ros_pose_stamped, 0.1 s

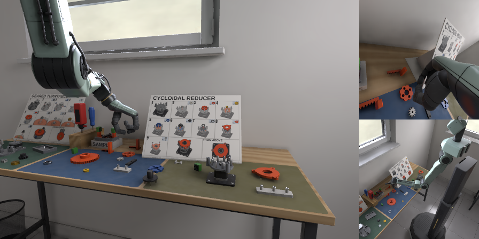R 572 213 876, 0 0 -100, 76 -65 0, 0, tips 22 42 129, 25 64 131, 8 53 90, -14 48 80. Base. Camera -147 -390 1096, 89 42 -17, 43 -90 -1
pose: {position: {x: 0.5715, y: 0.2128, z: 0.8760}, orientation: {x: 0.909, y: 0.416, z: 0.000, w: 0.003}}
gripper: {position: 0.0000}
thumb: {thumb_x: 0.0224, thumb_y: 0.0415, thumb_z: 0.1292}
index: {index_x: 0.0252, index_y: 0.0642, index_z: 0.1308}
middle: {middle_x: 0.0082, middle_y: 0.0527, middle_z: 0.0897}
ring: {ring_x: -0.0136, ring_y: 0.0483, ring_z: 0.0797}
base: {forward: 0.0000, left: 0.0000, turn_left: 0.000}

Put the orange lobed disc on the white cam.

pose: {position: {x: 0.5715, y: 0.2124, z: 0.8739}, orientation: {x: 0.909, y: 0.416, z: 0.000, w: 0.003}}
thumb: {thumb_x: 0.0224, thumb_y: 0.0421, thumb_z: 0.1292}
index: {index_x: 0.0246, index_y: 0.0693, index_z: 0.1308}
middle: {middle_x: 0.0081, middle_y: 0.0527, middle_z: 0.0899}
ring: {ring_x: -0.0137, ring_y: 0.0484, ring_z: 0.0793}
base: {forward: 0.0001, left: 0.0000, turn_left: 0.000}
